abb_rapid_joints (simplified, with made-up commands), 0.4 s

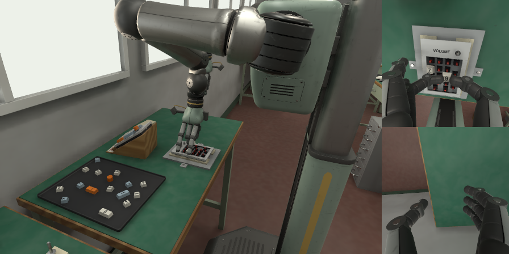R joints 125 65 -124 126 -80 10 59, 414 -334 172, -1 0 -100, 1 100 0, 72, tips 0 -45 145, 23 44 147, 0 44 147, -23 44 147. L joints 99 3 -115 121 -70 -2 -66, 336 17 52, 1 10 -100, -1 -100 -10, 9, tips 0 16 129, 23 -78 145, 0 -10 131, -23 -82 144. Torso joints 707. Base. Camera 51 759 479, 33 -85 -41, -93 -38 3
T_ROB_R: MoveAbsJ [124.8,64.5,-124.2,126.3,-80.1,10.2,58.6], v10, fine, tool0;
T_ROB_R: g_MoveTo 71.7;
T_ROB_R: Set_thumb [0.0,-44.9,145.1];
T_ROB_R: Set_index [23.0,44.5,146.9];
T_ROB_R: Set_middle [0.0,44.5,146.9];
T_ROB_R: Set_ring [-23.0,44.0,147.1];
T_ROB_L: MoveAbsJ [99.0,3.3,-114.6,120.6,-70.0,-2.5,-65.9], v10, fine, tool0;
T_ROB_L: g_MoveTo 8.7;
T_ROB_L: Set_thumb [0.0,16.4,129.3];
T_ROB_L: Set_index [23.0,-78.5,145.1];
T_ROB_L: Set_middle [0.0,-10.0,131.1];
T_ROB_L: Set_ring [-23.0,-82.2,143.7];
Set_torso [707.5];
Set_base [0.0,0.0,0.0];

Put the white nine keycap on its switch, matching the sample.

T_ROB_R: Set_thumb [0.0,-45.3,145.1];
T_ROB_R: Set_index [23.0,44.4,146.8];
T_ROB_R: Set_middle [0.0,44.5,146.4];
T_ROB_R: Set_ring [-23.0,44.6,147.8];
T_ROB_L: MoveAbsJ [97.3,2.9,-116.2,118.9,-69.1,-4.1,-67.3], v40, fine, tool0;
T_ROB_L: g_MoveTo 0.0;
T_ROB_L: Set_thumb [0.0,13.9,127.7];
T_ROB_L: Set_index [23.0,-78.2,145.2];
T_ROB_L: Set_middle [0.0,-6.0,129.1];
T_ROB_L: Set_ring [-23.0,-81.9,143.9];
Set_base [0.0,0.1,0.0];
